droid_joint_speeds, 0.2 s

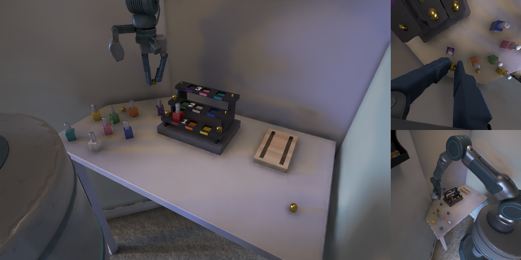R joints -10 53 91 3 35 -32, 626 109 140, 0 3 -100, -64 77 2, 14. Torso joints 293. Camera 7 -354 475, 73 35 -59, 42 -91 -1

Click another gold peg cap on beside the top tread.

[0.34, -0.10, -0.05, 0.16, 0.14, 0.90, 1.00, 0.000]
